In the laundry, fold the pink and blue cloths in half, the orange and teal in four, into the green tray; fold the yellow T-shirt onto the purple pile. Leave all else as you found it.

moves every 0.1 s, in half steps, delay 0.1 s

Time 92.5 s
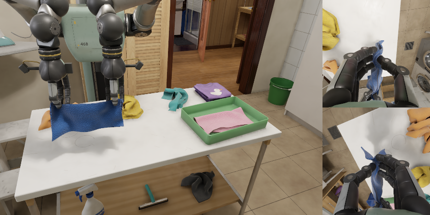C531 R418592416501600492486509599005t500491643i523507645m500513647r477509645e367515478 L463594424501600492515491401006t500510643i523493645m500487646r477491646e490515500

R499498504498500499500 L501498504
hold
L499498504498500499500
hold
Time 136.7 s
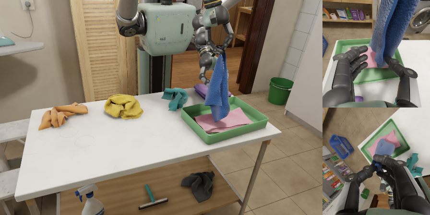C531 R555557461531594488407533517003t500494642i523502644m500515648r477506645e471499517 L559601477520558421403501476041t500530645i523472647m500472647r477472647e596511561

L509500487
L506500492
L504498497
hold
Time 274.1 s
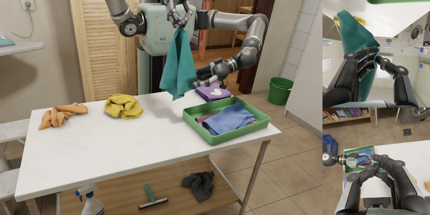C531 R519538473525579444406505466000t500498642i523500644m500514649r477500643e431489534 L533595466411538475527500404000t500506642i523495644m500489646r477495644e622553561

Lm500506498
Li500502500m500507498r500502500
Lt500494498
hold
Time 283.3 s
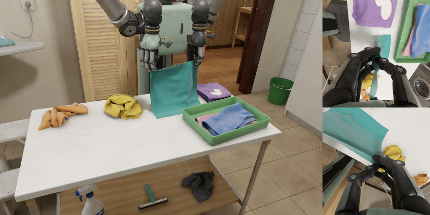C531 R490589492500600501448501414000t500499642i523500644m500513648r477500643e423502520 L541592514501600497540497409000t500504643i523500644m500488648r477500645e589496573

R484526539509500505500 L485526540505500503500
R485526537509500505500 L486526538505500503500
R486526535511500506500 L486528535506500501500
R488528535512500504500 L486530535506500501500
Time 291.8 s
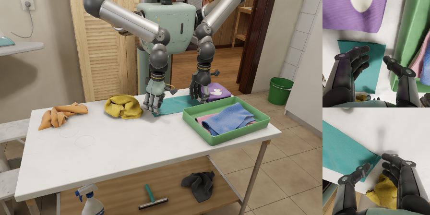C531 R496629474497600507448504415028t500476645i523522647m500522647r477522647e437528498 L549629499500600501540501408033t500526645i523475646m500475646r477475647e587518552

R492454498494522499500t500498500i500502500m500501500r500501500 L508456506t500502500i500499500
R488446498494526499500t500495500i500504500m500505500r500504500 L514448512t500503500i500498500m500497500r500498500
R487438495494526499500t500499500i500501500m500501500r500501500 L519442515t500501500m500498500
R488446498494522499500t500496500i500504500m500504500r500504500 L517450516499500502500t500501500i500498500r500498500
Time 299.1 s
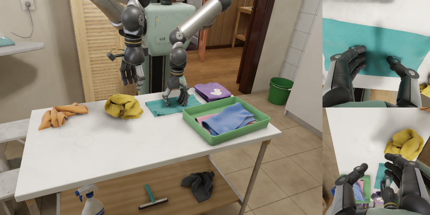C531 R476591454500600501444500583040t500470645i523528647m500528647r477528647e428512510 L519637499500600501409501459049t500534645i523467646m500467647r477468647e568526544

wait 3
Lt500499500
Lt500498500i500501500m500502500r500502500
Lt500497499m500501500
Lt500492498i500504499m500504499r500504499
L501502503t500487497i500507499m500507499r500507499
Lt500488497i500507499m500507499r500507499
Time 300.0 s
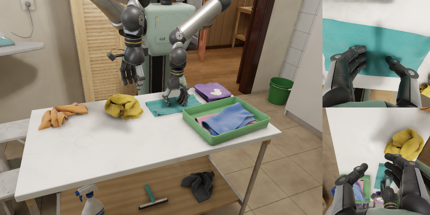C531 R476591454500600501444500583040t500470645i523528647m500528647r477528647e428512510 L519637499501600501409501459045t500531644i523468646m500468646r477469646e568526544

Lt500490497i500507499m500507499r500507499
Lt500493499i500506500m500506500r500506500
Lt500496500r500504500
Li500503500m500503500r500503500
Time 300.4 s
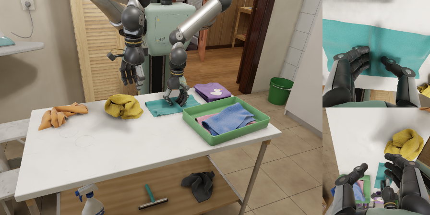C531 R476591454500600501444500583040t500470645i523528647m500528647r477528647e428512510 L519638499500600501409501459024t500519642i523477645m500477645r477477645e568526544

Lt500500501i500502500m500502500
Li500502500m500502500r500502500
hold
Lt500499500i500502500m500502500r500502500
Lt500494499i500504500m500504500r500504500
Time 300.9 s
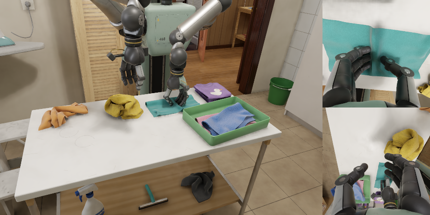C531 R476591454500600501444500583040t500470645i523528647m500528647r477528647e428512510 L519638499500600501409501459021t500518643i523479645m500479645r477480645e568526544

Lt500493498i500505499m500504499r500504499
Lt500493498m500504499r500504499
Lt500494498i500504499m500504499r500504499
Li500503500m500504500r500504500
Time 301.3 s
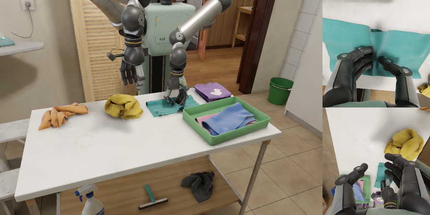C531 R476591454500600501444500583040t500470645i523528647m500528647r477528647e428512510 L519638499500600501409501459012t500513641i523483645m500483645r477483645e568526544

Lt500496500i500503500
Lt500497500i500503500m500503500r500503500
Lt500497500i500503500m500503500r500503500
Lt500497499i500503500m500503499
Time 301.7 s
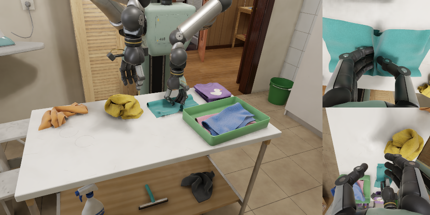C531 R476591454500600501444500583040t500470645i523528647m500528647r477528647e428512510 L519638499500600501409501459005t500509641i523487644m500486645r477487645e568526544

Lt500496499i500503500m500503500r500503500
Lm500503500
Li500502500m500503500r500503500
Lt500496499i500502500m500504499
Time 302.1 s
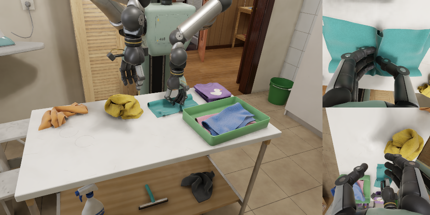C531 R476591454500600501444500583040t500470645i523528647m500528647r477528647e428512510 L519638499500600501409501459001t500507641i523490644m500488645r477490645e568526544

Li500502500
Li500502500r500502499
Lt500496499i500502500m500505499
hold
Lr500502500
Lt500495499i500502500m500506499
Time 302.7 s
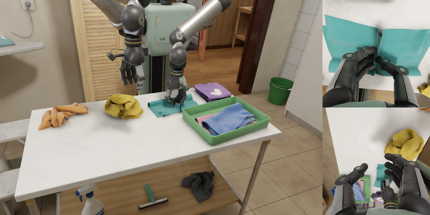C531 R476591454500600501444500583040t500470645i523528647m500528647r477528647e428512510 L519638499500600501409501459001t500506641i523492645m500488645r477492644e568526544

hold
Lt500495498i500503499r500502499
Lt500494498m500507498r500503499
L502496501i500503499
L502490501
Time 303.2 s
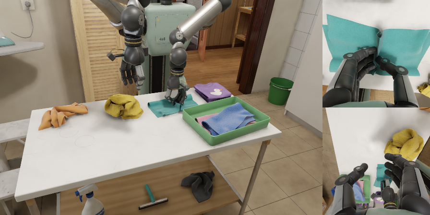C531 R476591454500600501444500583040t500470645i523528647m500528647r477528647e428512510 L519637499500600501409501459000t500506642i523493645m500488646r477494644e568526544

L501482503m500508498
L500474504t500494497i500502499
L501472503
L501472503r500502500
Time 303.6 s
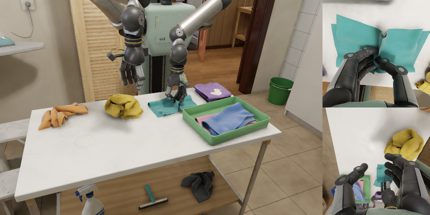C531 R476591454500600501444500583040t500470645i523528647m500528647r477528647e428512510 L519633499500600501409501459000t500506642i523494644m500488647r477495644e568524545

L501472503i500502500m500508497
L501474503500502500500
L501478503t500493497
L501484503m500509497
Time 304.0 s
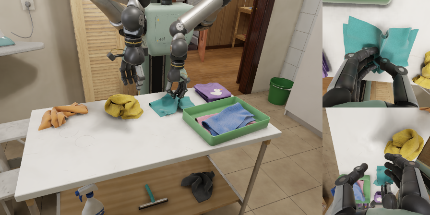C531 R476591454500600501444500583040t500470645i523528647m500528647r477528647e428512510 L519628499500600501408501460000t500506642i523495644m500488647r477496644e568521547

L501490503
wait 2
Li500501500
L501498503
L501490503
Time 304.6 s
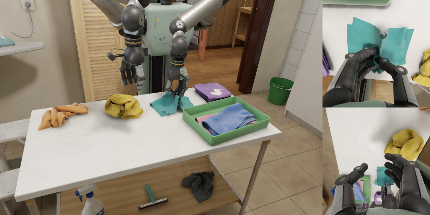C531 R476591454500600501444500583040t500470645i523528647m500528647r477528647e428512510 L519626499500600501408501460000t500505643i523496644m500488647r477496644e568519548

L501478503
L501464503
L501456503
L501456503
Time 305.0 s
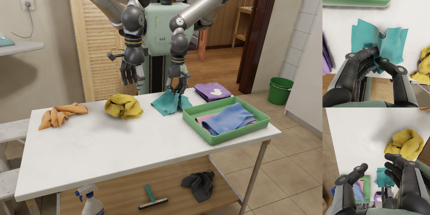C531 R476591454500600501444500583040t500470645i523528647m500528647r477528647e428512510 L519622499501600501408501460000t500505643i523496644m500488647r477496644e569517549

L501456503
L501460503
L501462503
L501466503499498502500
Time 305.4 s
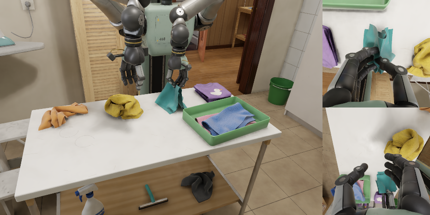C531 R476591454500600501444500583040t500470645i523528647m500528647r477528647e428512510 L519613499501600501409501460000t500505643i523497644m500488647r477496644e568512552

L501470503499496502500
L503474504500486500500
L504474502498476499500
L504476502498474499500
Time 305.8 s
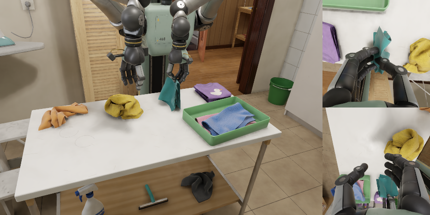C531 R476591454500600501444500583040t500470645i523528647m500528647r477528647e428512510 L520606499500600500411500455000t500505643i523497644m500488647r477496644e569509554

L505476503498472499500t500493497
L506478501497472501500
L507478499497472501500r500502500
L509480500498472499500m500510497
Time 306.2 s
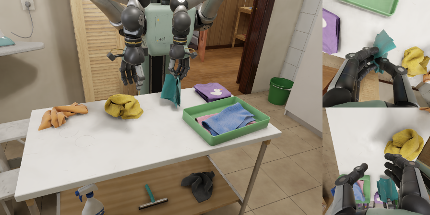C531 R476591454500600501444500583040t500470645i523528647m500528647r477528647e428512510 L520601499500600498422499437000t500505643i523497644m500488647r477496644e571508555

L509480500498472499500t500492497
L508482502497472501500i500501499
L511484501497472501500t500492496
L512486502498472499500t500492496i500502500m500511496r500502499
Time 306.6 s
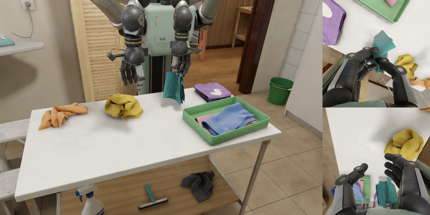C531 R476591454500600501444500583040t500470645i523528647m500528647r477528647e428512510 L522597498501600496438498422000t500505643i523497644m500488647r477497645e572507556

L511486501498472499500i500501500
L509486500498472499500
L510488498498472499500
L510490498496472500500
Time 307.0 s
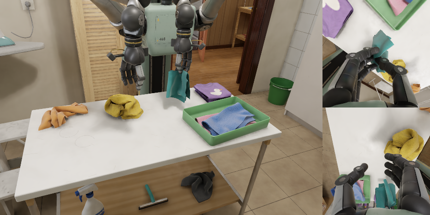C531 R476591454500600501444500583040t500470645i523528647m500528647r477528647e428512510 L524595498502600495456497410000t500505643i523498644m500488647r477498644e573507556

L512492499496474500500
L511492501497474501500
L511492501496472503500e506498501
L512492499496472503500e503492506
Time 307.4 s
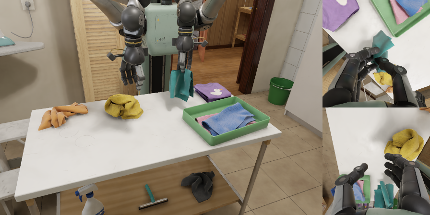C531 R476591454500600501444500583040t500470645i523528647m500528647r477528647e428512510 L526593497503600493475494403000t500505643i523498644m500488647r477498644e575507557

L513492498497472501500e498490508
L512492499497472501500e500494504
L513494500496474503500e506500501
L514494499496472503500
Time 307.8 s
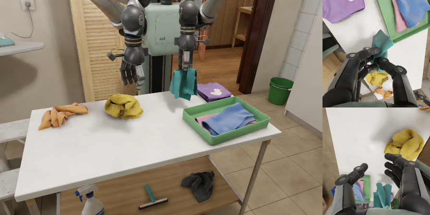C531 R476591454500600501444500583040t500470645i523528647m500528647r477528647e428511510 L529592496504600491497491400000t500505643i523498644m500488647r477498644e576505558

R503496504 L515494497496472503500
L514494496497472501500e501498503
L513494498497472501500e494490506
L514496499497474501500e500496504
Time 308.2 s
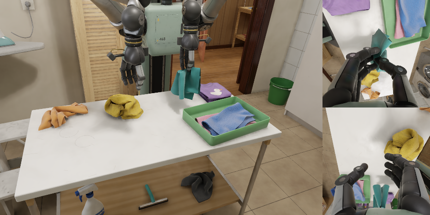C531 R476591454500600501444500583040t500470645i523528647m500528647r477528647e428512510 L532591495504599489518489402000t500505643i523498644m500488647r477498644e578505559

L514496499496474503500e504502500
L514498499497478501500e506506497
L512498499497484501500e503504495
hold
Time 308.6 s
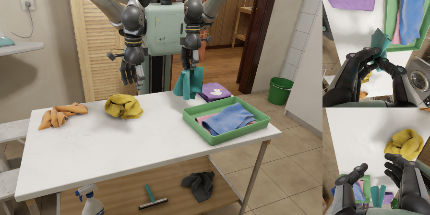C531 R476590454500600501444500583040t500470645i523528647m500528647r477528647e428511510 L535590494506599488536487408000t500505643i523498644m500488647r477498644e579505560

L501498503500498500500
hold
hold
hold
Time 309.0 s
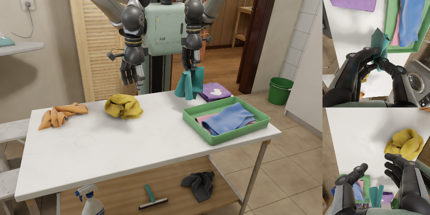C531 R476591454500600501444500583040t500470645i523528647m500528647r477528647e428511510 L535590493506599488540487409000t500505643i523498644m500488647r477498644e579505559

hold
hold
hold
hold
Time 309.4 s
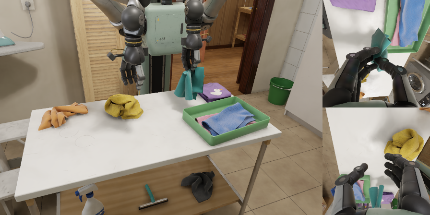C531 R476591454500600501444500583040t500470645i523528647m500528647r477528647e428511510 L535590493506599488540487409000t500505643i523498644m500488647r477498644e579505559

hold
hold
hold
hold
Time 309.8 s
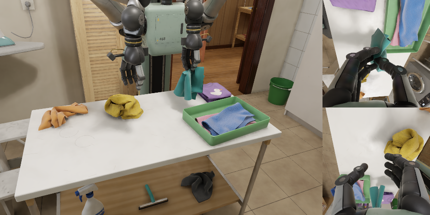C531 R476591454500600501444500583040t500470645i523528647m500528647r477528647e428511510 L535590493506599488540487409000t500505643i523498644m500488647r477498644e579505559

hold
hold
hold
hold
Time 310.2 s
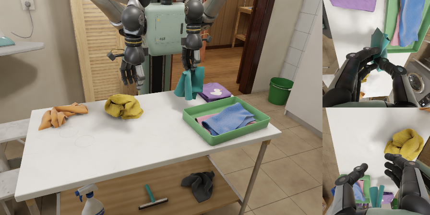C531 R476591454500600501444500583040t500470645i523528647m500528647r477528647e428511510 L535590493506599488540487409000t500505643i523498644m500488647r477498644e579505559

hold
hold
hold
hold
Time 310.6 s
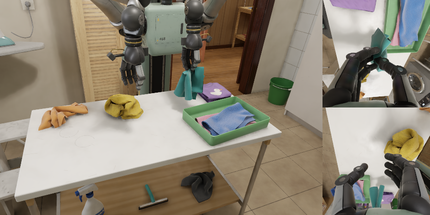C531 R476591454500600501444500583040t500470645i523528647m500528647r477528647e428511510 L535590493506599488540487409000t500505643i523498644m500488647r477498644e579505559

hold
hold
hold
hold
hold
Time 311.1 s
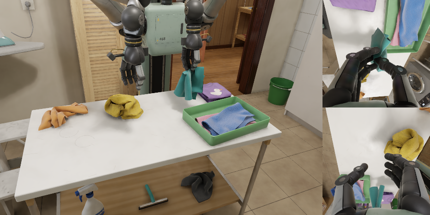C531 R476591454500600501444500583040t500470645i523528647m500528647r477528647e428511510 L535590493506599488540487409000t500505643i523498644m500488647r477498644e579505559

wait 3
L504496502496500507500
L505494503494500515500
L512492504492502523500
L513492500491502529500
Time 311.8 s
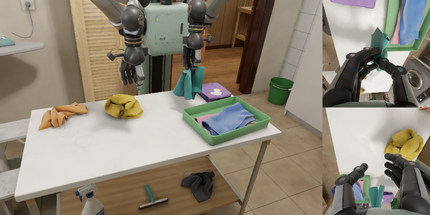C531 R476591454500600501444500583040t500470645i523528647m500528647r477528647e428511510 L535590493498599485541487409000t500505643i523498644m500488647r477498644e584505560

L513492500490502531500
L512492502490502531500
L511492501490502531500
L512492499490502531500
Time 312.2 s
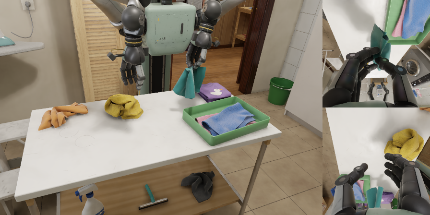C531 R476591454500600501444500583040t500470645i523528647m500528647r477528647e428511510 L537588493475594478542490410000t500505643i523498644m500488647r477498644e603512565

L512492499489504533500
L513492500489504533500
L513494500490502531500
L511494501490502531500
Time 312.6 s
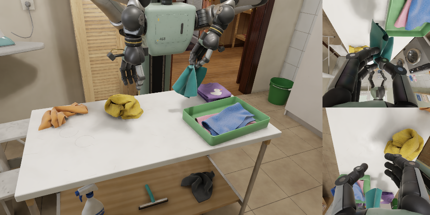C531 R476591454500600501444500583040t500470645i523528647m500528647r477528647e428511510 L539587492455585473542493409000t500505643i523498644m500488647r477498644e620522571

L511494501490502531500
L511494501489502533500e547554532
L512494499487502532500
L512496502490502531500
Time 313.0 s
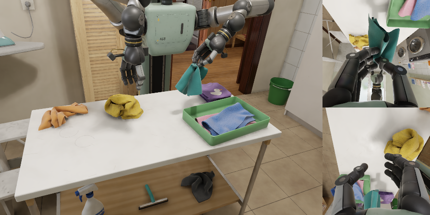C531 R476591454500600501444500583040t500470645i523528647m500528647r477528647e428512510 L540585492434568467542497409000t500505643i523498644m500488647r477498644e631534578

L511494501490502531500
L509494500488502530500
L507496499491502525500
L506498501494502520500
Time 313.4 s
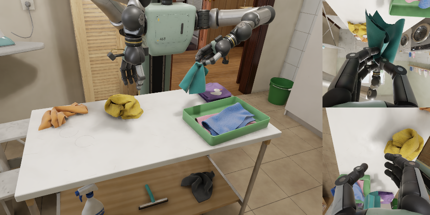C531 R476590454500600501444500583040t500470645i523528647m500528647r477528647e428512510 L542583491420549464541500409000t500505643i523498644m500488647r477498644e639546584

hold
L501498503498500504500
hold
hold
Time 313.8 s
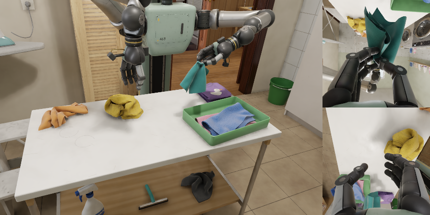C531 R476590454500600501444500583040t500470645i523528647m500528647r477528647e428512510 L542583491417542464540500409000t500505643i523498644m500488647r477498644e641551586

hold
hold
hold
hold
hold
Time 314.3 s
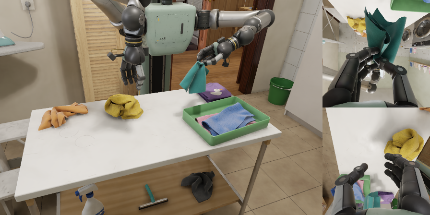C531 R476590454500600501444500583040t500470645i523528647m500528647r477528647e428512510 L542583491417542464540500409000t500505643i523498644m500488647r477498644e641551586

hold
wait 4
L513496498501498498500
L527494492503494495500
L541492488506490494500
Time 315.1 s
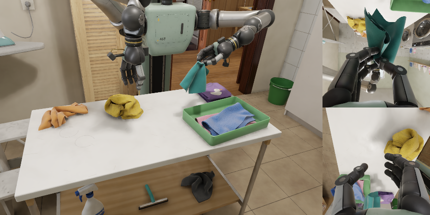C531 R476591454500600501444500583040t500470645i523528647m500528647r477528647e428512510 L543583491418543463541500409000t500505643i523498644m500488647r477498644e641550587

L552490483506486492500
L556492480506486489500
L556492480507486488500
L554494479507486490500
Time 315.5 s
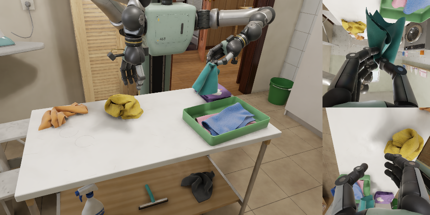C531 R476590454500600501444500583040t500470645i523528647m500528647r477528647e428512510 L554582486424550458549501413000t500505643i523498644m500488647r477498644e641547589

L554494479507486490500e494474499
L553496481506486489500
L554494479506486489500
L554496479507486490500
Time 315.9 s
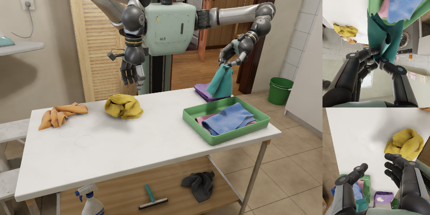C531 R476590454500600501444500583040t500470645i523528647m500528647r477528647e428512510 L567581481433558453558502419000t500505643i523498644m500488647r477498644e640542589

L555496477508486489500
L554498479507486488500
L553498478506486489500
L555498477506486492500
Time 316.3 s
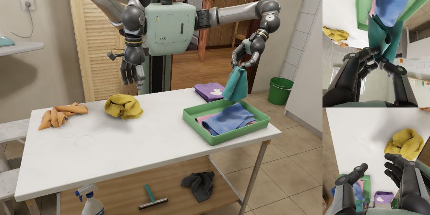C531 R476590454500600501444500583040t500470645i523528647m500528647r477528647e428512510 L579581476443565450566501425000t500505643i523498644m500488647r477498644e638538588

L555500477508486493500
L553500476508486493500
L551502477506486492500
L553504478506486492500
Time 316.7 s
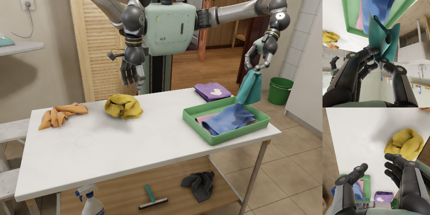C531 R476590454500600500444500583040t500470645i523528647m500528647r477528647e428512510 L592581470452571449574501433000t500505643i523498644m500488647r477498644e636534584

L553504478507486495500
L553506476507488495500
L552508476506488492500
L553508476508486493500t500492496
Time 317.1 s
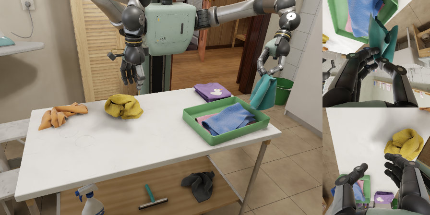C531 R476590454500600500444500583040t500470645i523528647m500528647r477528647e428512510 L604583464460576448580501440000t500505643i523498644m500488647r477498644e632532579

L551508477507486495500
L539508482506490494500
L529506488503492495500
L514500494
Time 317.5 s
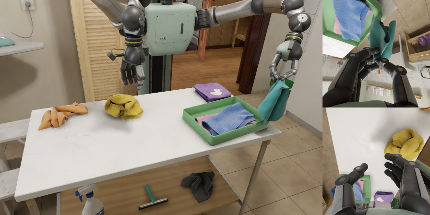C531 R476591454500600500444500583040t500470645i523528647m500528647r477528647e428511510 L615585459469581450585501448000t500505643i523498644m500488647r477499644e626531572

hold
hold
hold
hold
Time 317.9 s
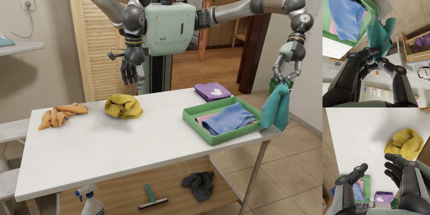C531 R476590454500600500444500583040t500470645i523528647m500528647r477528647e428511510 L617586458470581449586500449000t500505643i523498644m500488648r477499644e625531571

hold
L498500504
hold
hold
